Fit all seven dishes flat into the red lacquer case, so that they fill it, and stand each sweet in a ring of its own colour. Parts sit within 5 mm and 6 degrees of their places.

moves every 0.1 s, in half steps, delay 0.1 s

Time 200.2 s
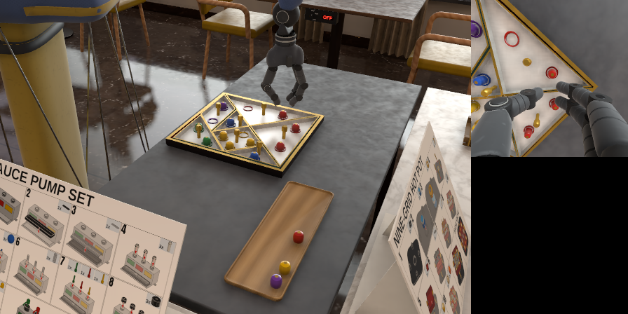C532 R541658589506600501598494521022t500477677i515521678m485522678e501535494

R497496376500472500500t500498500m500502500e430478412
R496496377500470500500e424484414
R496498377500470500500e426486424
R497498376498472499500e424486427
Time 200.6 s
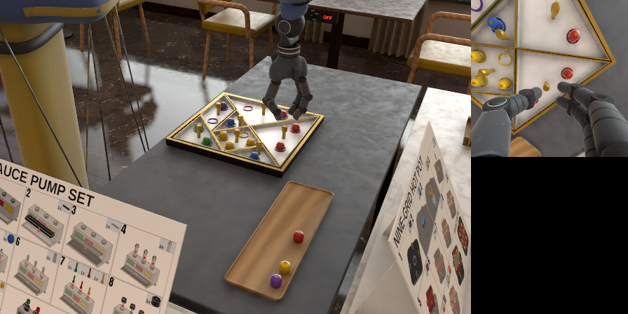C532 R541657563505600502591495541027t500474677i515524678m485524678e486530475

R497496376498472499500e427484435
R497496376500472500500e425486439
R497496378500472500500e432490449
R496498377498472499500e433490451
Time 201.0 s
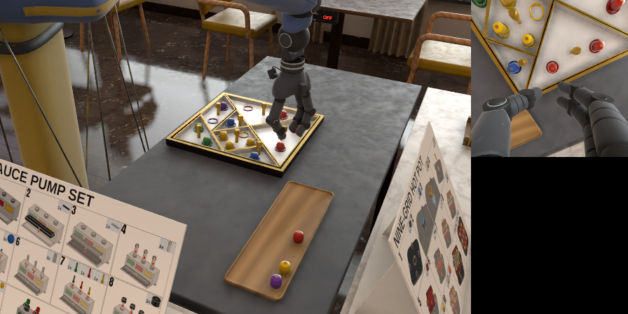C532 R540657536504600503580494559027t500474677i515524678m485524678e470526461

R497496376498472499500e438488458
R494496377499470502500e440494464
R498494377498470499500e447490467
R496500377498472499500e455494473
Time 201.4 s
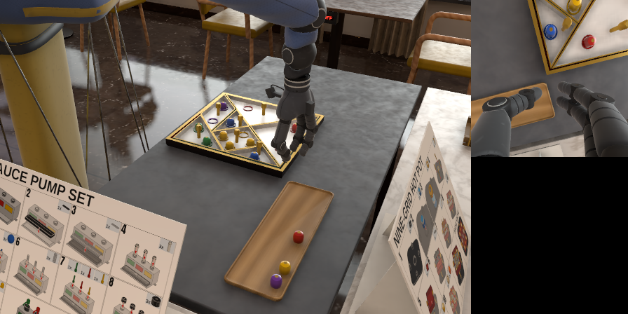C532 R540657510503600504566495575027t500474677i515524678m485524678e456524451

R497498380498472499500e458496477
R498490377498472499500e459494480
R495496375498472499500e468492484
R494500377498472499500
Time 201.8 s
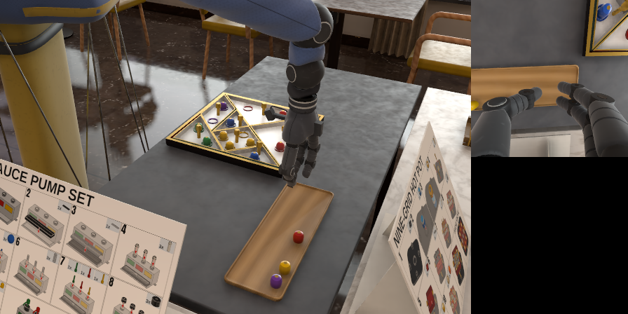C532 R539657483503600505549494587027t500474677i515524678m485524678e446522446

R498502383498474499500
R496518404497482501500
R497532434497490501500
R497538465
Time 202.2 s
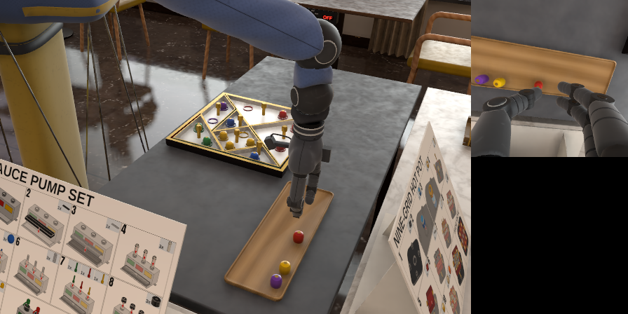C532 R539659459502600506533494594027t500474677i515524678m485524678e441522444

R498532490
R499518502
R498506504
R498500504
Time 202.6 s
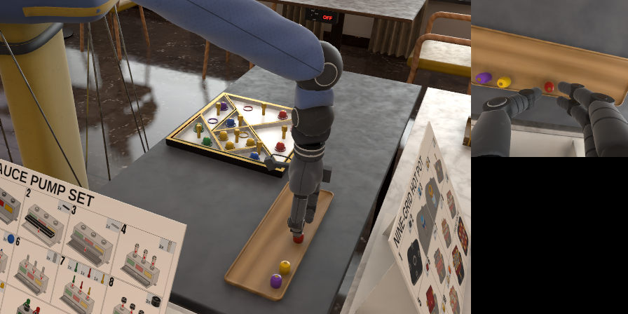C532 R539666454501600505531495595027t500474677i515524678m485524678e443525445

hold
R498498504
hold
hold
R497496501
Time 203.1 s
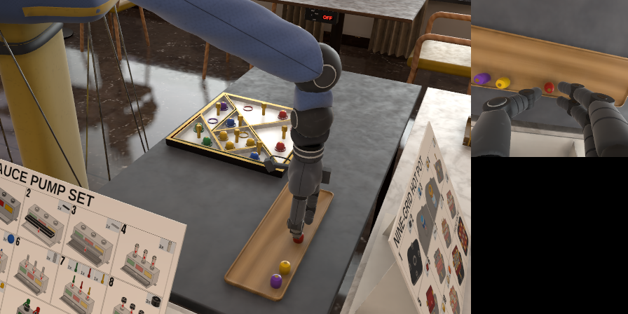C532 R539667454501600505531495595027t500474677i515524678m485524678e443525445

hold
R497504501
R498512499e512502508
R498520499
R498522499t500504500i500497500m500496500
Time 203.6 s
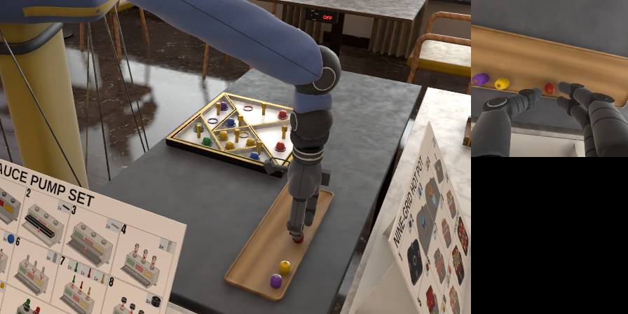C532 R538669454501600505531495595027t500474677i515524678m485524678e444525445

R497522501t500505500i500496500m500495500
R497516501t500505500m500495500
R496508503t500505500i500496500m500495500
Rt500505500i500496500m500495500
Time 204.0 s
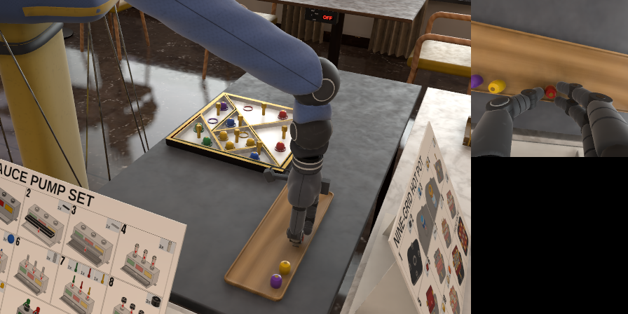C532 R539674454501600505531495595019t500479677i515521678m485520678e446527446

Rt500505500i500496500m500495500
Rt500499500i500496501m500501500
Rt500503499i500499500m500497499
Rt500506497i500498498m500495498
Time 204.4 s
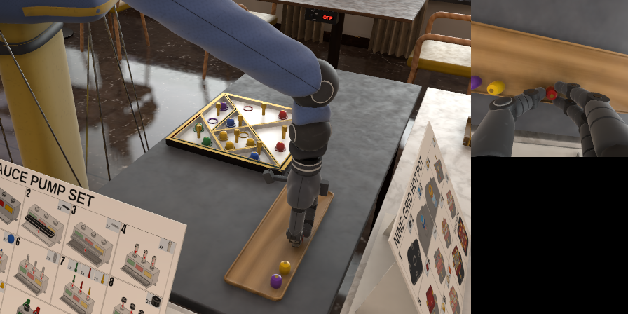C532 R538674454501600504531495595014t500481677i515518678m485517679e446527446

Rt500507497i500498498
Rt500507498i500497499m500494498
Ri500496499
R499490502
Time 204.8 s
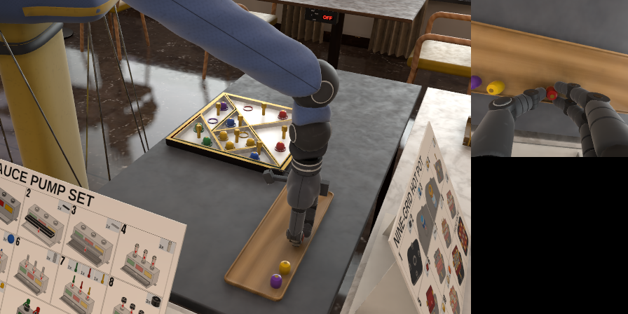C532 R538674454501600505531495595012t500483676i515518678m485517678e446527446

R499480502
R496460503
R496440507
R494424530m500493498
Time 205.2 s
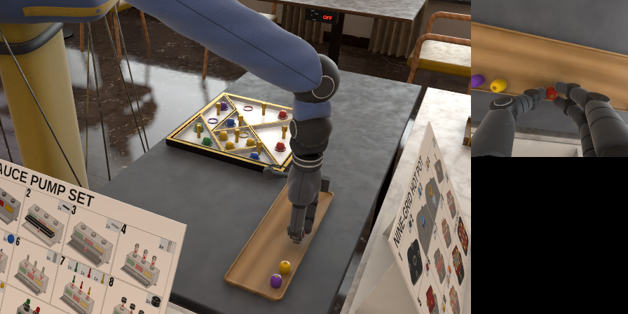C532 R538671454501600504531495595012t500483677i515518678m485517678e444526445

R491422560t500507497i500495498
R484446592500498500500t500508497m500492497e499480497
R482476614
R482492627
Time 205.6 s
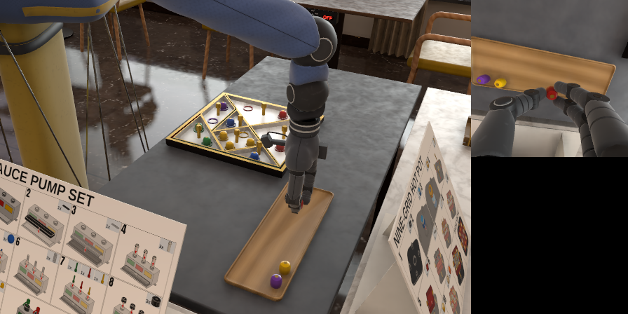C532 R537657465502600504531495595012t500483677i515517678m485517678e440521443

R479498628
R478500630e537506516
R479498628502498501500e541502520
R479496628e545504522
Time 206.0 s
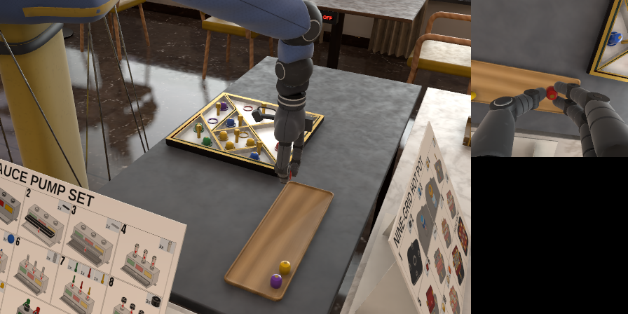C532 R533657491502600504530496595012t500483677i515517677m485517678e445521445

R478496630e549508527
R478500627e549514527
R480494626e556508532
R478500627502498501500e560512536
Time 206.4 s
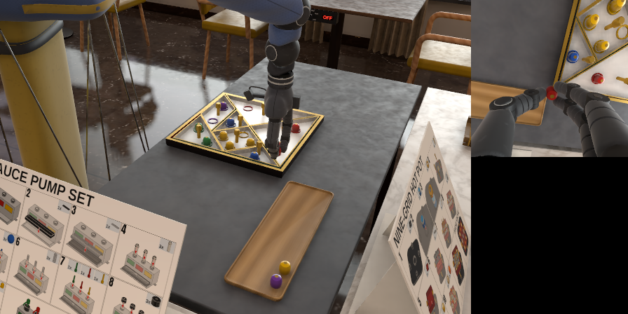C532 R529656518502600504530496595012t500483677i515517677m485517678e455522451

R480494626e564512543
R478498627e569514550
R479496628e573514556
R479496628502498501500e573514560
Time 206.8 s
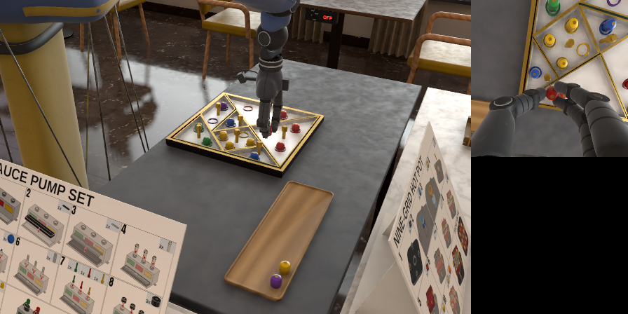C532 R525657544502600504529495596012t500483677i515517677m485517678e470524460

R478498627e574516568
R479498628e574518572
R478498625e573518578
R479496628e572520585
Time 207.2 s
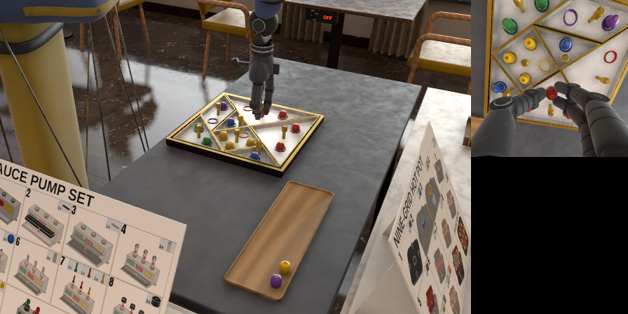C532 R521657571501600505528495596012t500483677i515517677m485517678e486527475

R479496628500498500500e571520591
R478498625e568520598
R477506618e560520594
R484518592
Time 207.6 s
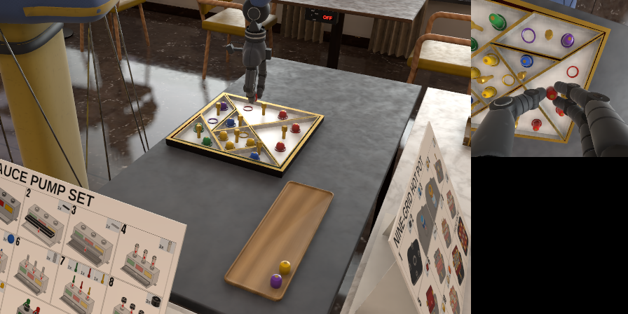C532 R517657597501600504527495596012t500483677i515517677m485517678e503530496

R488532565
R493534532
R496528512
R499514502503500499500
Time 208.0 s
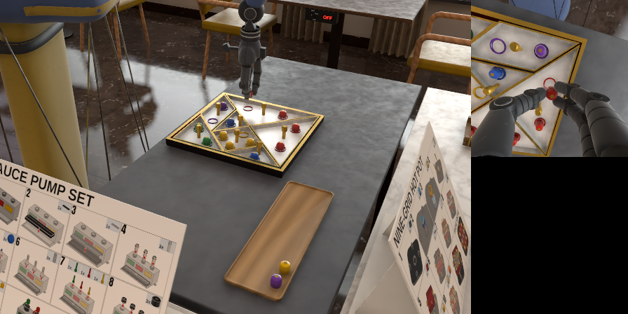C532 R514663612501600504527496596012t500483677i515517677m485517678e510536509

R497506501
R497502501
hold
hold
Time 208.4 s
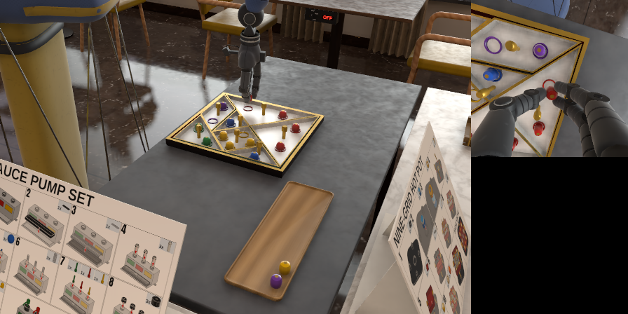C532 R514665612501600505527495596012t500483677i515517677m485517678e509538509

R499498502
hold
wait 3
R497498501498500499500
hold
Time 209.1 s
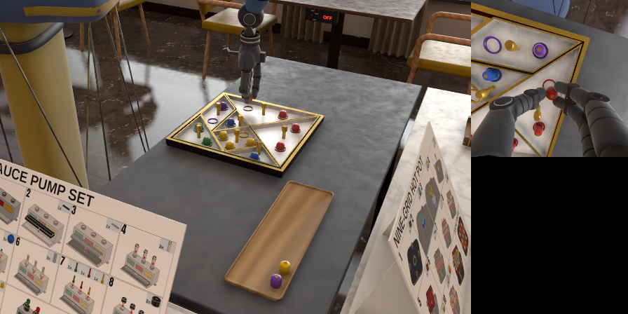C532 R514665612501600505527494596012t500483677i515517677m485517678e509539509

hold
R497504501
R497512501
R497518501
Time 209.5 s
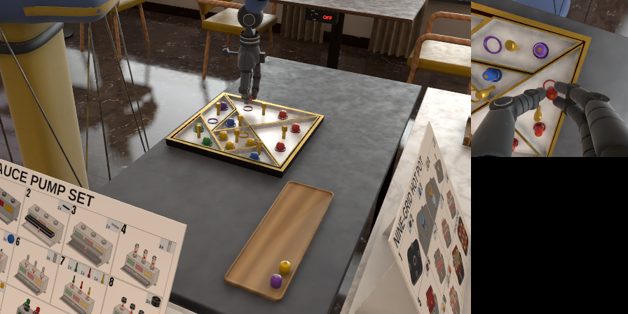C532 R514666612502600505527495596012t500483677i515517677m485517678e509539509

R497520501
R497520501
R497518501
R499510502
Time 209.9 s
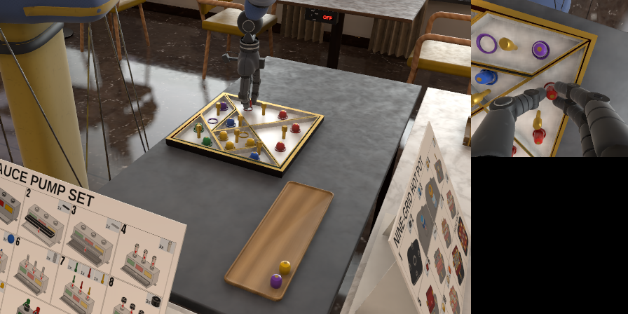C532 R514671612501600505527495596012t500483677i515517677m485517678e509542509

R499504502t500506498i500497499m500494498
Rt500502499i500499499m500498499
Rt500499500i500501500m500501500
Rt500498500i500502500m500502500
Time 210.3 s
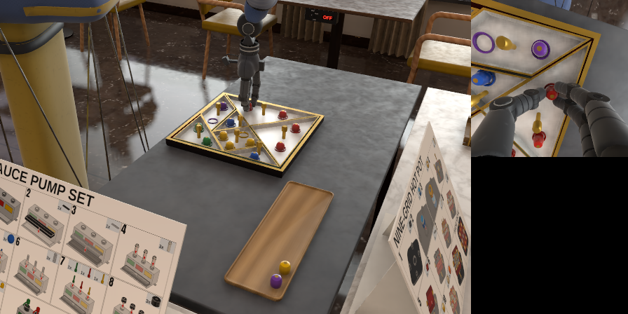C532 R514672611502600505527495596013t500482677i515518677m485518678e509543509

Rt500497500i500503500m500503500
Rt500496500i500504500m500504500
hold
Ri500500501
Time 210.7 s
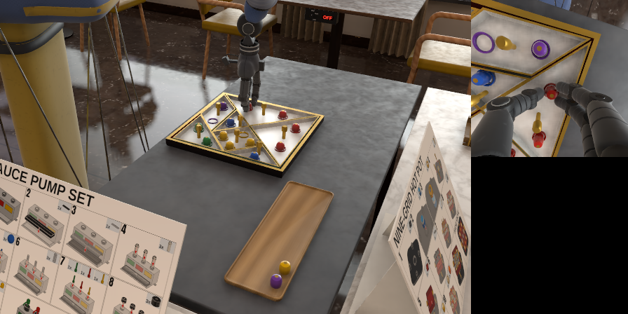C532 R514672611502600505527495596020t500478677i515521677m485521678e508543509

Rt500499500i500500501
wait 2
R499492502
R499482502e500488496
R497462501e503470495
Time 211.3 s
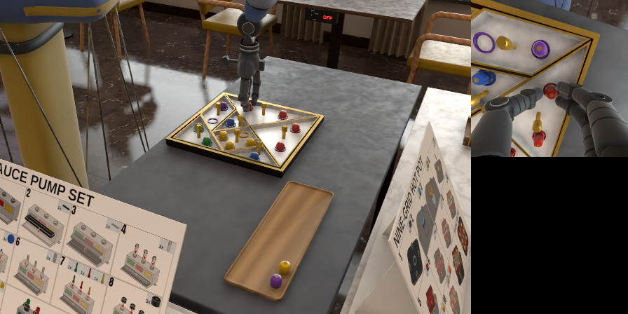C532 R514671611502600505527495596023t500477677i515522678m485522679e509543509

R497444496
R501436467500502500500
R505440431499506502500
R507464396499514502500e443466398
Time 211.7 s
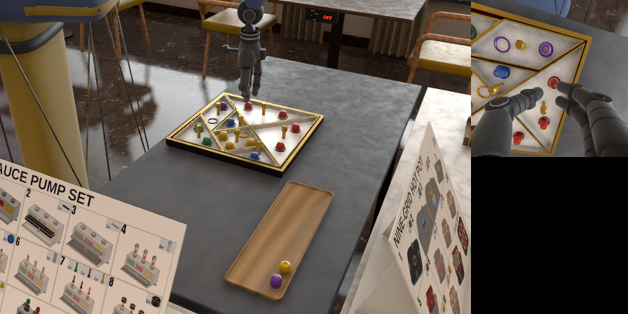C532 R515660607502600505528495596023t500477677i515522678m485522679e508536505

R509486377500520500500t500497500i500502500m500502500e427480390
R508498370500524500500e417486388
R508496370500526500500e412486394
R510496371499524502500e410490402
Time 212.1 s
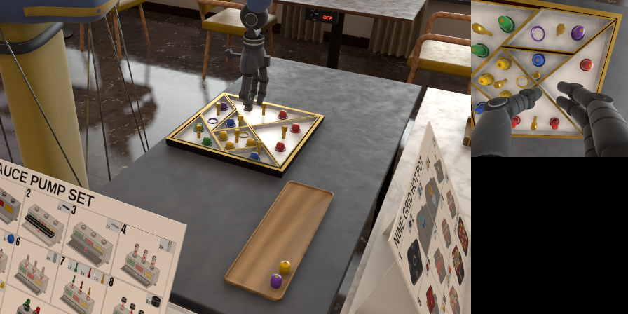C532 R517657581502600505542494590027t500475677i515523678m485524679e494530484

R511496369497524501500e407492408
R509498373498524499500e407490416
R507498372498524499500e407488423
R508498370498524499500e407486430
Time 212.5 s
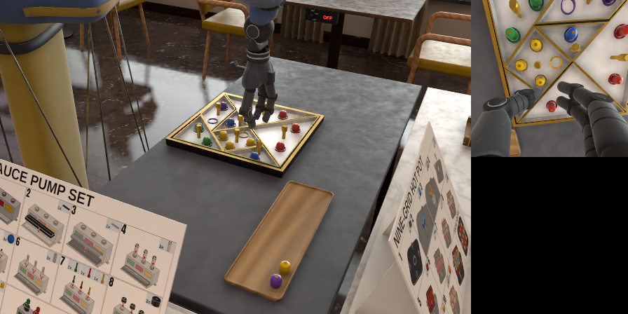C532 R519657553503600505558495582027t500474677i515524678m485524679e475527464

R509498368498524499500e408488437
R509496368500524500500e411490445
R509496373500524500500
R510496371498526499500
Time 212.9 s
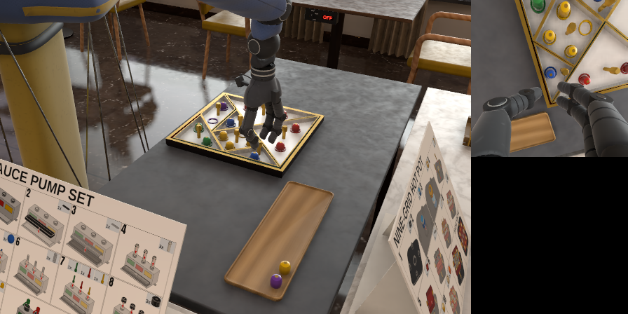C532 R521657525504600504571494570027t500474677i515524678m485524679e455525451

R507496372498524499500
R508498370498524499500e435492470
R508496370498524499500e444492477
R511496369497524501500e453494481
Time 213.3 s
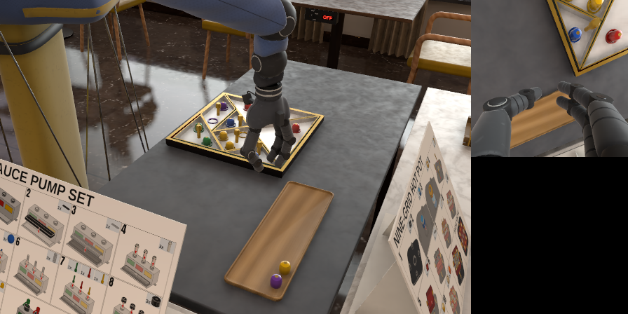C532 R523657497504600504582494556028t500474677i515524678m485524679e439524443

R508496370497526501500
R509496373498524499500
R508496370498524499500
R510496371498524499500e480498495
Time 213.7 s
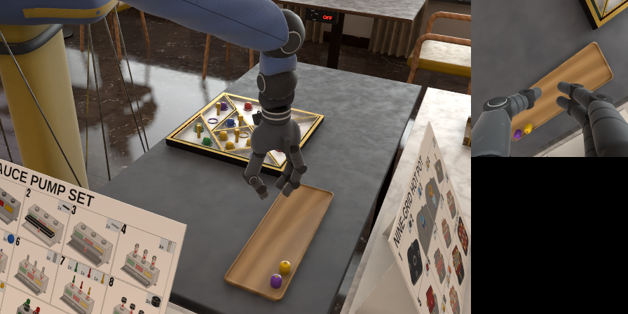C532 R525657469504600503591495541028t500474677i515524678m485524679e429523439

R508496370498524499500e488500496
R510498376498522499500e500502500
R508508384498520499500e510510503
R507522410496512498500e520512505
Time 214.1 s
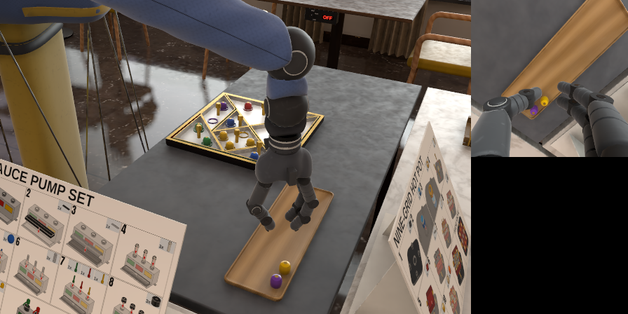C532 R528658442505600502597495525028t500474677i515524678m485524679e426523438

R501540445
R500536478
R498522495498502499500
R498510504
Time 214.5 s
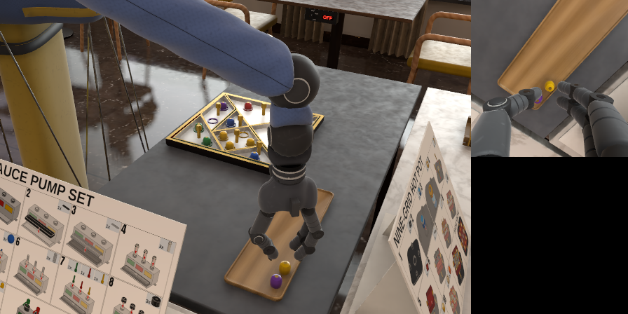C532 R528665431505600501598495521028t500474677i515524678m485524679e428525439

R498504504498500499500
hold
R499500502
hold
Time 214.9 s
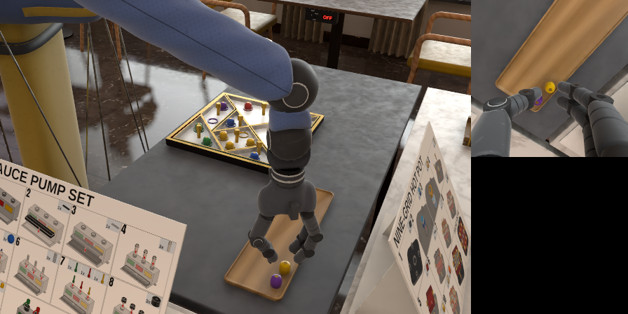C532 R528667431505600501598495521028t500474677i515524678m485524679e429526439

hold
R496496503
hold
hold
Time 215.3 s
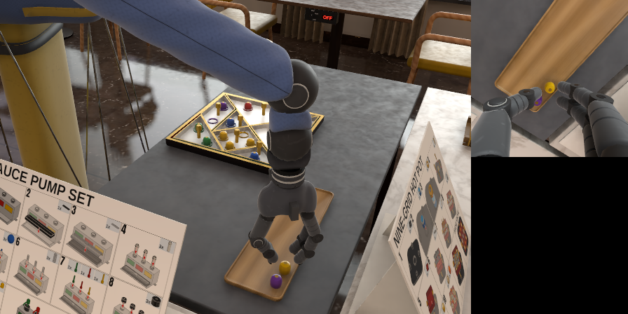C532 R528667431505600501598495521028t500474677i515524678m485524679e429526439

hold
hold
R500494504
hold
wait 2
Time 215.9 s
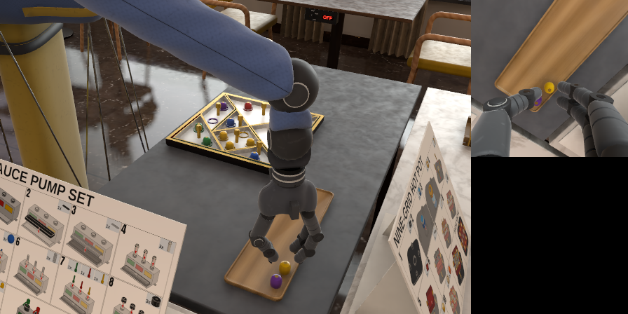C532 R529667431505600501598495521028t500474677i515524678m485524679e429526439

R497504501
R498512499
R497522501
R499526502t500505500i500495500m500495500
R499524502t500506500i500494500m500494500
